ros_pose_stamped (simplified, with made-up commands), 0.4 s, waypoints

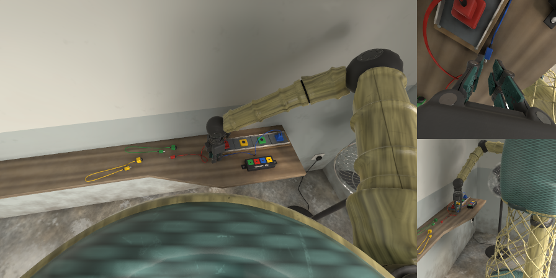R 590 -22 44, 0 0 -100, -90 -43 0, 21. Head 1 55. Camera 123 1 849, 58 1 -81, 2 -100 0
pose: {position: {x: 0.5897, y: -0.0225, z: 0.0437}, orientation: {x: 0.844, y: -0.536, z: -0.002, w: 0.000}}
gripper: {position: 0.0210}
head: {pan: 0.019, tilt: 0.951}

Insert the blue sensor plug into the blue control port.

pose: {position: {x: 0.5893, y: -0.0190, z: 0.0226}, orientation: {x: 0.846, y: -0.533, z: 0.003, w: 0.003}}
head: {pan: 0.022, tilt: 0.950}
